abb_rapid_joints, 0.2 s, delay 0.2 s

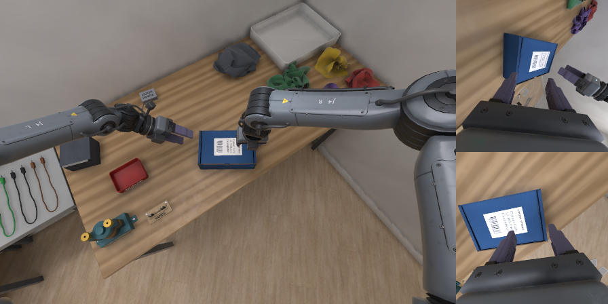R joints 95 16 -120 92 -58 -6 -14, 514 -78 158, 18 0 -98, 1 -100 0, 66. L joints 89 45 -125 86 -16 35 -36, 529 159 169, 1 -75 -66, 0 -66 75, 60. Torso joints 639. Base. Head 0 69. Camera 216 0 826, 36 0 -93, 0 -100 0
T_ROB_R: MoveAbsJ [95.3,15.5,-120.4,92.4,-58.4,-6.1,-14.1], vmax, fine, tool0;
T_ROB_R: g_MoveTo 66.4;
T_ROB_L: MoveAbsJ [88.6,45.1,-125.4,85.8,-16.0,34.9,-35.5], vmax, fine, tool0;
T_ROB_L: g_MoveTo 59.6;
Set_torso [638.8];
Set_base [0.0,0.0,0.0];
Set_head [0.0,68.7];

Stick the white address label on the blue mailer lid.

T_ROB_R: MoveAbsJ [98.6,29.0,-122.3,101.9,-57.8,-7.3,-19.5], vmax, fine, tool0;
T_ROB_R: g_MoveTo 70.3;
T_ROB_L: MoveAbsJ [88.6,45.1,-125.5,85.7,-16.0,34.9,-35.5], vmax, fine, tool0;
Set_base [-0.2,0.1,0.0];
